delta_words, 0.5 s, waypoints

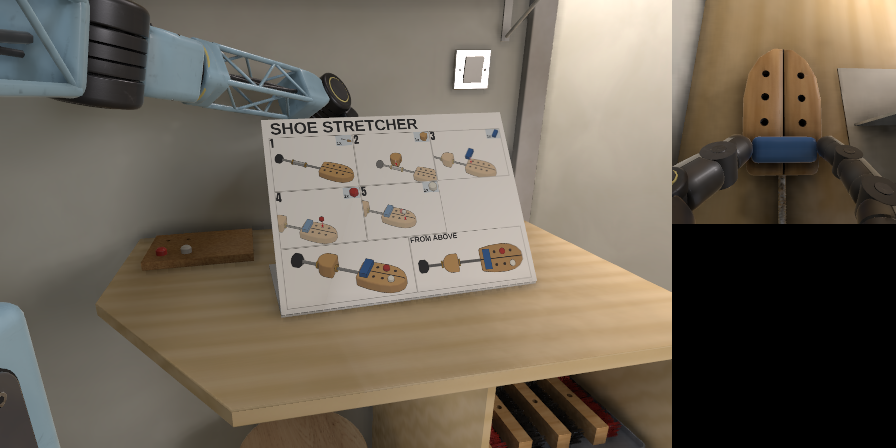R 139 256 885, 59 81 2, 15 -9 -99, 58, tips 0 -40 175, 30 125 157, 0 41 186, -30 125 157. Base. Camera 318, 0 31 95, 100 1 0

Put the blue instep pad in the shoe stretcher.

R down 4 tipaway 0 open 21t500482501i500500500m500505499r500500500 B500500500
